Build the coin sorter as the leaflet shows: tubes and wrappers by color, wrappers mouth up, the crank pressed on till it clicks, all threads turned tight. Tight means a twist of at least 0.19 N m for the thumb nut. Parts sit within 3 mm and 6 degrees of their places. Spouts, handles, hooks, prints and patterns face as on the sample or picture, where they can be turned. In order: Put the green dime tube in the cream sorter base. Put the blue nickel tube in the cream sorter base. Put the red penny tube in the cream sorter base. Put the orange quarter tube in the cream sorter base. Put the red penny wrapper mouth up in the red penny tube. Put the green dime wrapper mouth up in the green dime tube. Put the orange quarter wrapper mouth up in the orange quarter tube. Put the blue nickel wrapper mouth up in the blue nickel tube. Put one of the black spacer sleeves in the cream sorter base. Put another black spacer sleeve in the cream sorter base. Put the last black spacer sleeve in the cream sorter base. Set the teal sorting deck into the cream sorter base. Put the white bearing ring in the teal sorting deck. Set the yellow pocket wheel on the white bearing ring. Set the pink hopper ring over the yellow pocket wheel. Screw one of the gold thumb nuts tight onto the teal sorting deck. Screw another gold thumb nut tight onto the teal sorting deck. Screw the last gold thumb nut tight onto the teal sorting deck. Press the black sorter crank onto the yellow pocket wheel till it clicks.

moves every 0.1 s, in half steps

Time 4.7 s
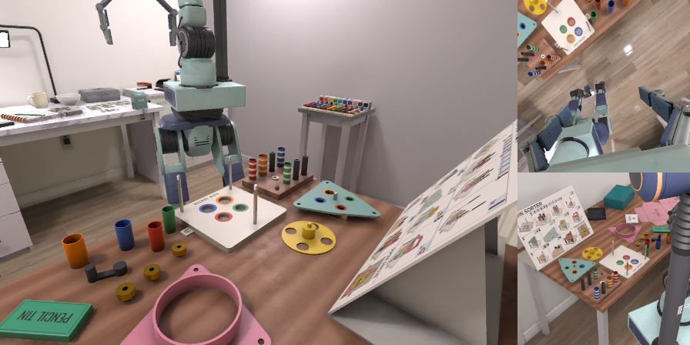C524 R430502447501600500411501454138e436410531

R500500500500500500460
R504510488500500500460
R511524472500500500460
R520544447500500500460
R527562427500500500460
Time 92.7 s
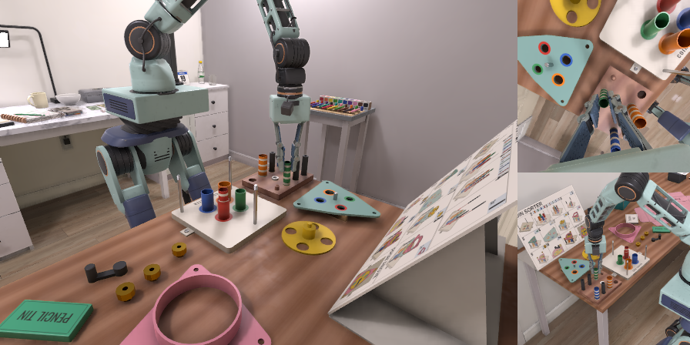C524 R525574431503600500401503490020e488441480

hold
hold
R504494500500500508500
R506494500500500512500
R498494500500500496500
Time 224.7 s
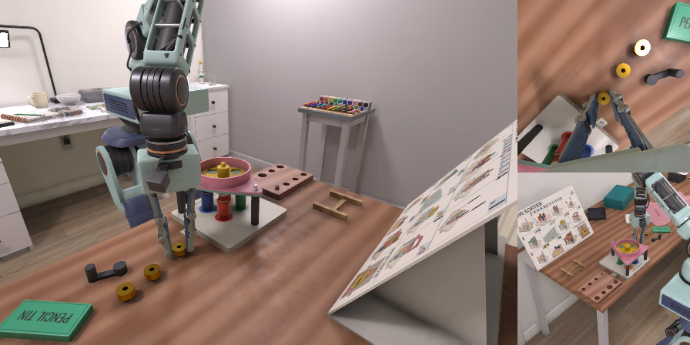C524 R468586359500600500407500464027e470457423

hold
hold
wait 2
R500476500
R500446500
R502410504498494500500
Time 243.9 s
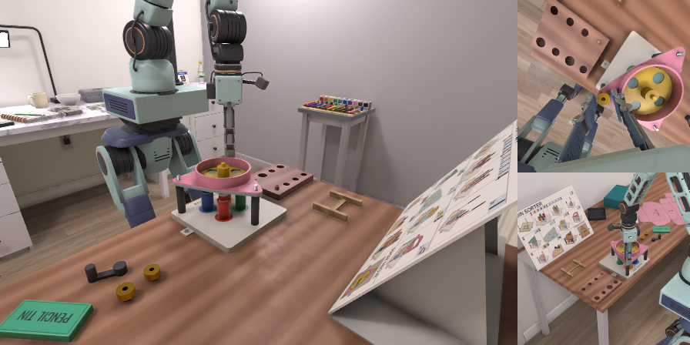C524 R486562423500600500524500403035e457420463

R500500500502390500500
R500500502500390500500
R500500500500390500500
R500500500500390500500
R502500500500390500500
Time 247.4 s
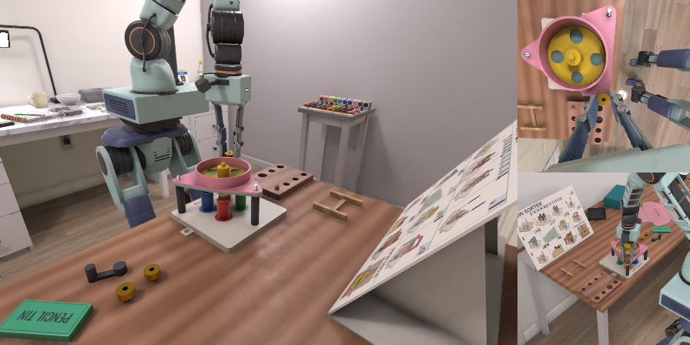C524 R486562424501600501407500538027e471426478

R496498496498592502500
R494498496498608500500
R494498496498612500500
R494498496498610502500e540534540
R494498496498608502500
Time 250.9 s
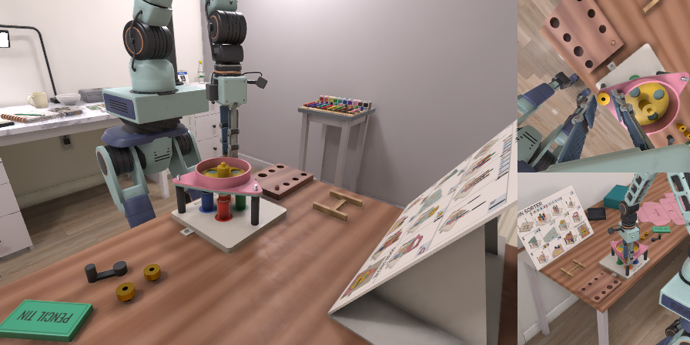C524 R486562423500600500552500415035e456420462

R500500502500388500500
R502500500500390500500
R500500500500390500500e485498483
R500500500500388500500
R500500502502394500500
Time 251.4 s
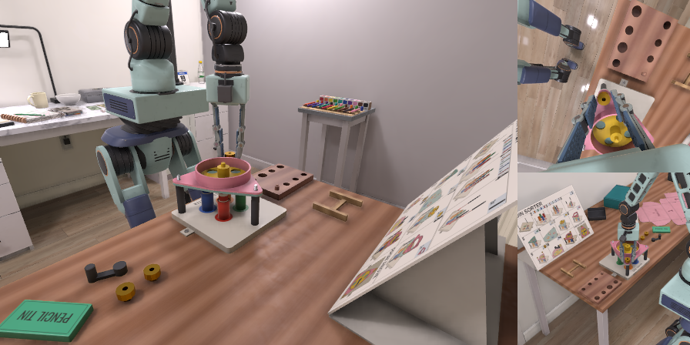C524 R485562423500600500600500501035e451419457

R502500500502406500500
R502500500500426498483
R500500500500462498500
R498500500500500500500
R500500500500540500500
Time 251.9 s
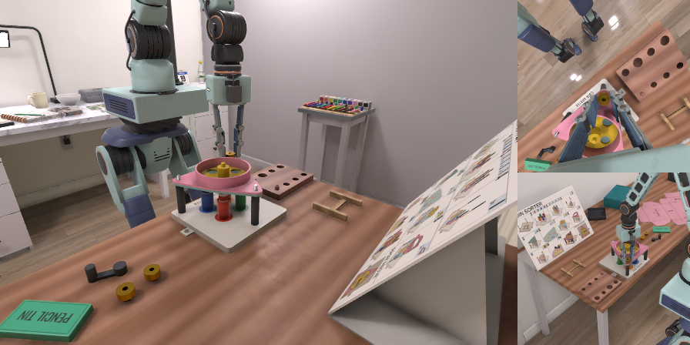C524 R485562423500600500593500537027e448420453

R500500500500570500500
R500500500500592500500e521500523
R500500500500604500500
R500500500500610502500
R500500498500610502500
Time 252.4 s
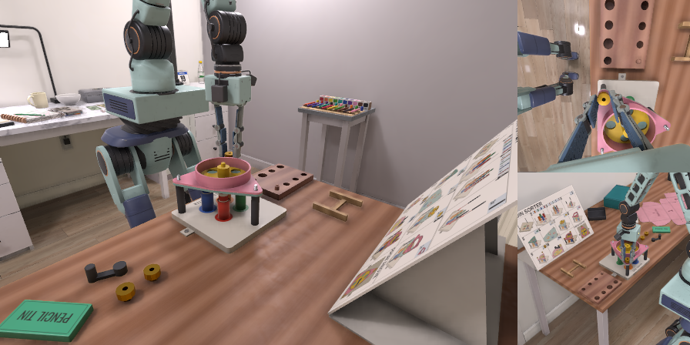C524 R486562423500600500587500450027e453420458

R498500498500610502500
R498500498500610502500
R498500498500610502500
R498500498500610502500
R498500498500610502500
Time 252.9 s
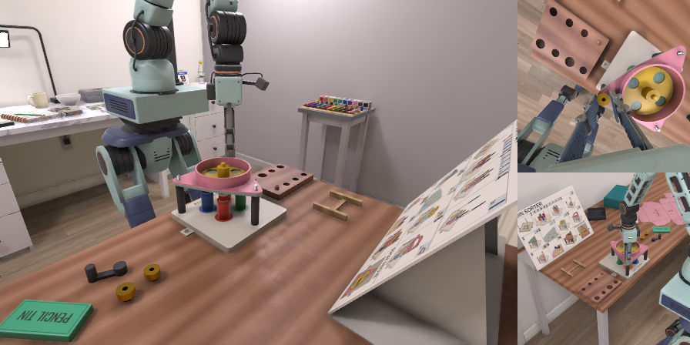C524 R486562423500600500512500401027e458420464

R498500498500610500500e525506525
R496500498500610500500
R496500498500608500500
R496500498500610500500
R496500498500610500500
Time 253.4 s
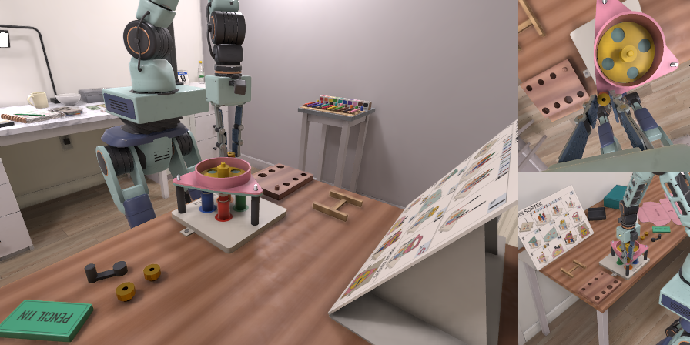C524 R486563424500600500416500446027e464422470

R496500498500610500500
R496500496500610500500e531514531
R496500496498612500500
R496498496498610500500
R496498496498610500500
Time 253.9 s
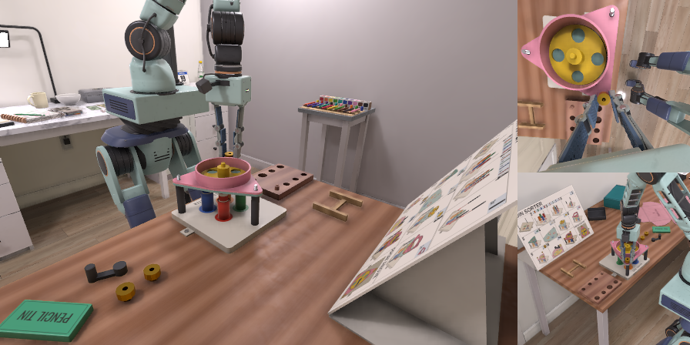C524 R486563424500600501410500545027e471426478

R496498496498612500500
R496498496498610500500
R494498496498610502500e538528538
R494498496498608502500
R494498496498608502500
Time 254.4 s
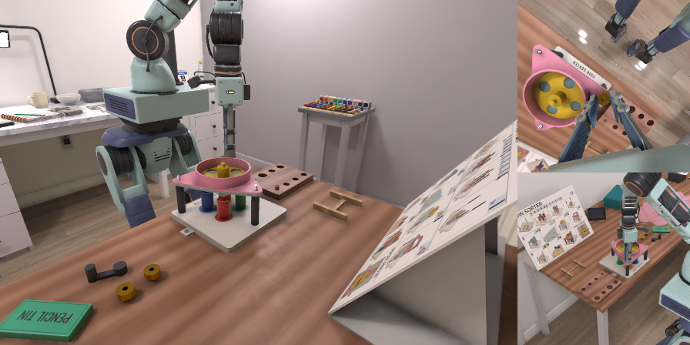C524 R486563424501600501481499598027e480432486

R494498496498594502500
R494498496498576502500
R494498496498544502500
hold
hold
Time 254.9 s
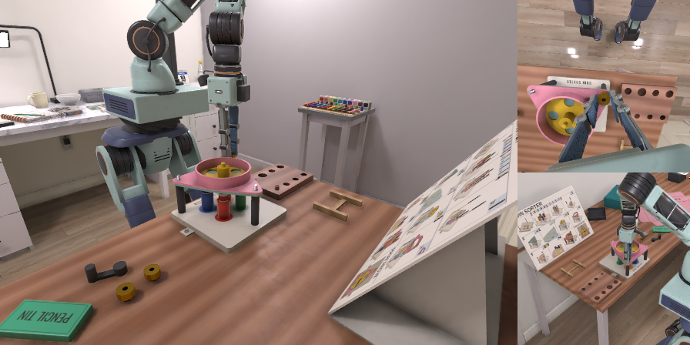C524 R486563424501600501536499593027e484437490

hold
R500500500500500500500
hold
hold
hold
R496500498498464502510
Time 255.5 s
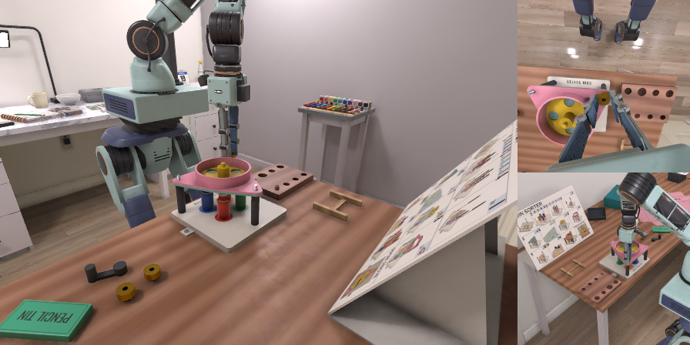C524 R486563424501600501537499593027e484437490

R496498496498428502507
R494498496500406502500
R498500500500394502500
R500500500500390500500e469474473
R502500502502388500500
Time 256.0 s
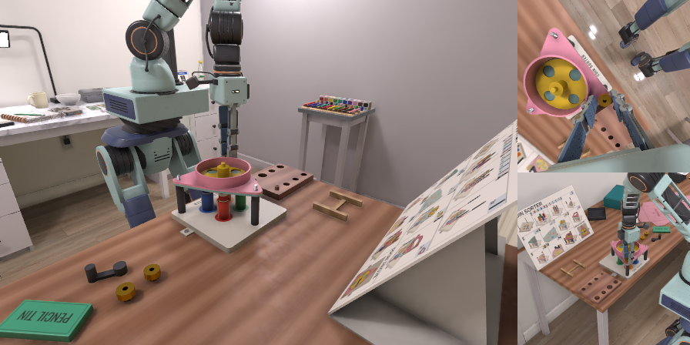C524 R485563423500600500445500584034e477430484

R500500500502390500500
R500500500500388500500
R500500500500390500500
R502500500502388502500
R502500500502390502500
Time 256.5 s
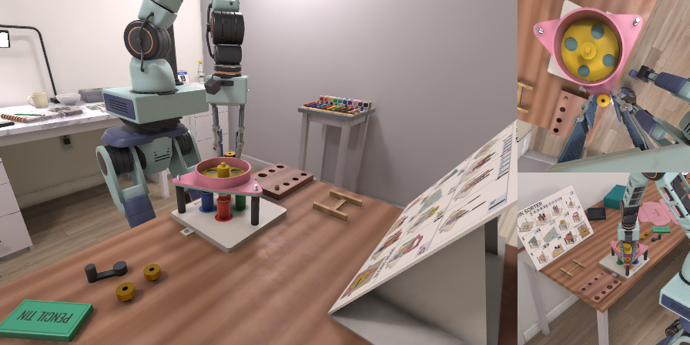C524 R486563423500600500400500495034e468424475

R500500502502390500500e475488477
R500500502500388500500
R500500502500388500500
R500500500502390500500
R500500500502390500500
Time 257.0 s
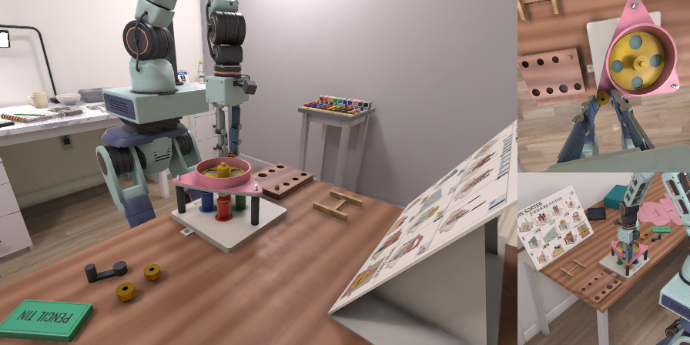C524 R485563423500600500453500411034e462421468

R502500500500390500500
R500500500500390500500e483496481
R500500500502390500500
R502500500502388500500
R500500500500390500500
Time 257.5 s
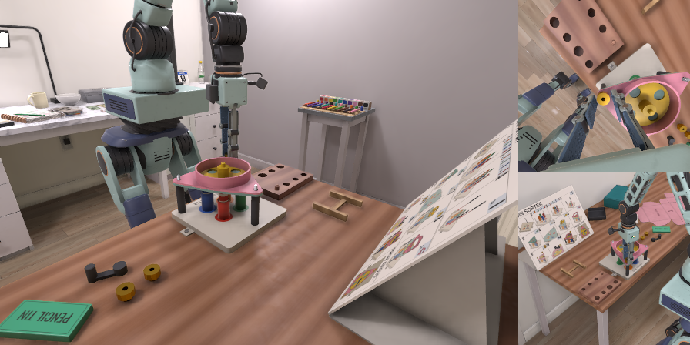C524 R486563423500600500552500415034e456420461

R500498502500390500500
R500500502500390500500
R502500500500390500500e483498483
R500500500502388500500
R500500500502392498500
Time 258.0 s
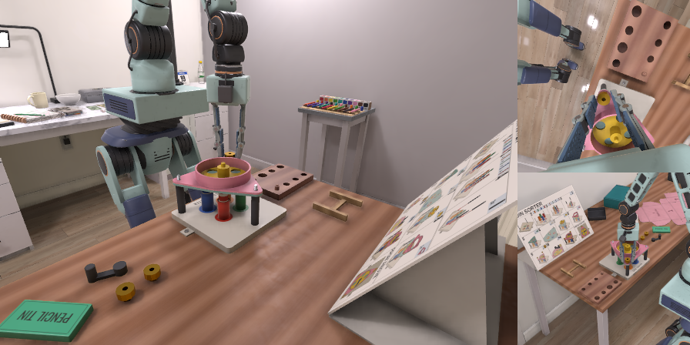C524 R486563423499600500600501501034e451420456

R500500500500406498500
R500500502500426500483e490500492
R502500502500462500500
R500500500500500500500
R500500500500540500500
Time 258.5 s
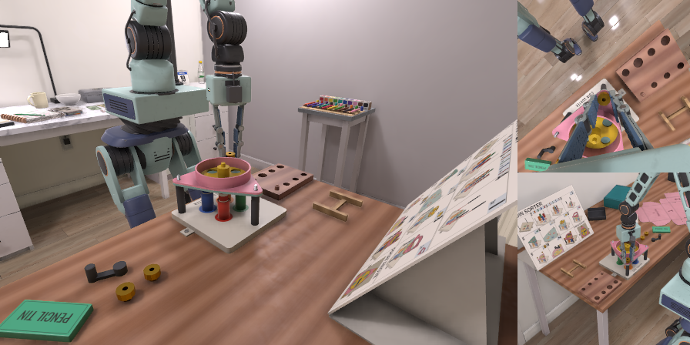C524 R485563423500600500591500541027e448420454

R500500500500570500500
R500500498500594500500
R500500498500606500500
R500500498500610500500
R498500498500610500500
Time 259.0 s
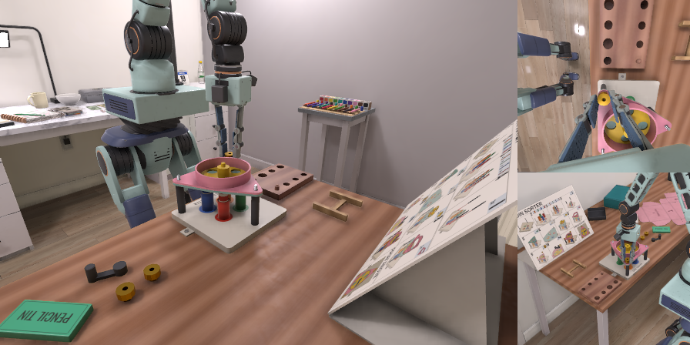C524 R486563423500600500587500450026e452420457

R498500498500608500500e525502525
R498500498500606502500
R500500500500464500500
hold
hold
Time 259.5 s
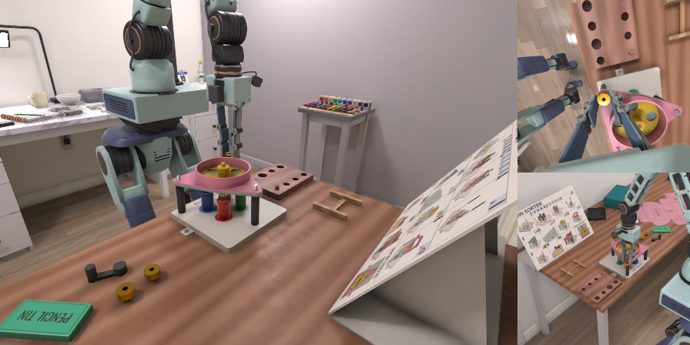C524 R486563423500600500578500438026e454420459

hold
hold
R500500500500506500500
R500500500500512500500
R500500500500516500500
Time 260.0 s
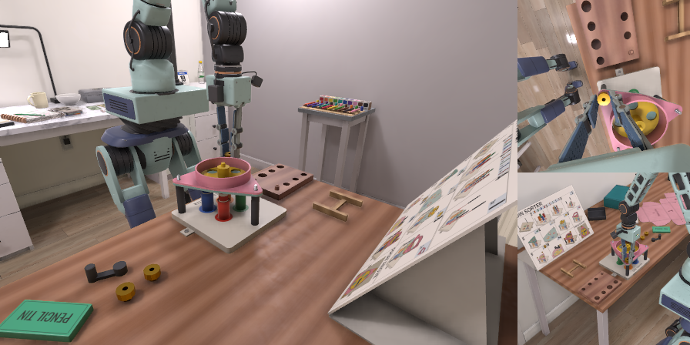C524 R486563423500600501577500436026e454420459

R500500500500516500500
R500500500500512500500
hold
hold
R500500500500504500510
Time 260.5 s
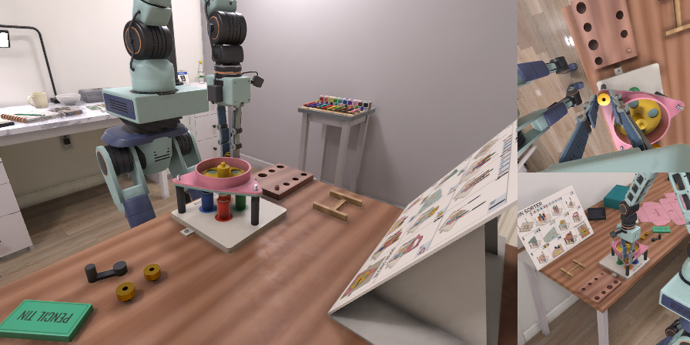C524 R486563423500600501572500431026e454420459

R500500500500504500508
hold
hold
R500496500
R500478500500498500500
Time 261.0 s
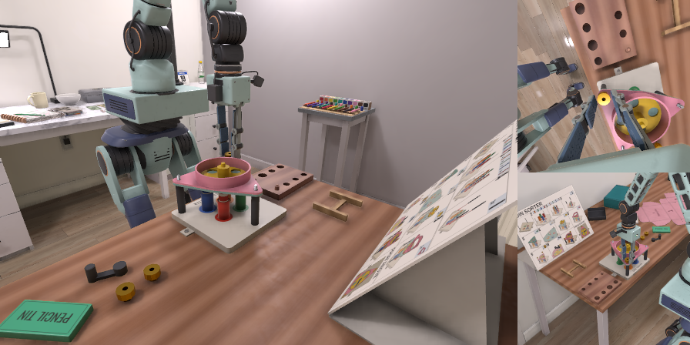C524 R486562423500600501571500430034e454420460

R498456496500498500509
R493432478
R484424455
R473452425
R464488400
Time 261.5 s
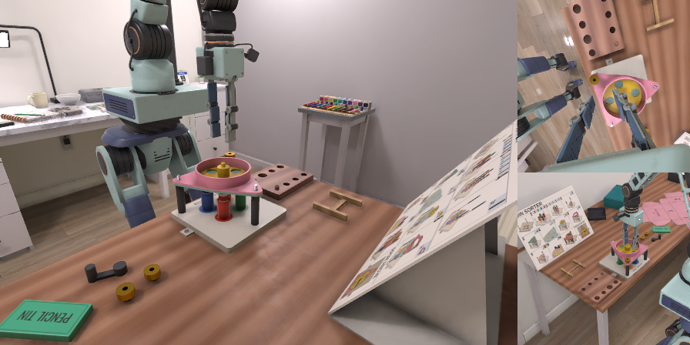C524 R482547412501600500572500431043e445416463

R461518390
R460534392
R462540394498500500500
R462542392
R462542394
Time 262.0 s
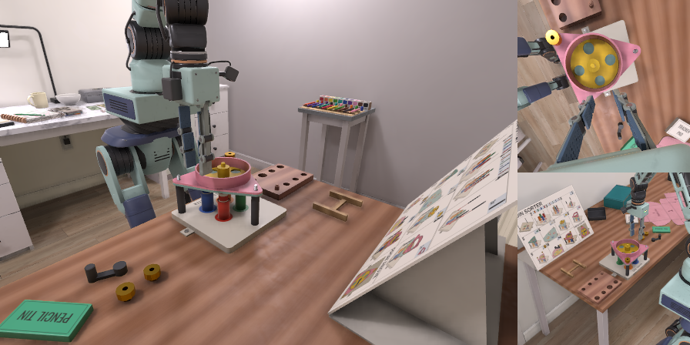C524 R472556382500600501572501431043e450425443

R462542396
R462544394
R462544394
R464550398
R466556405
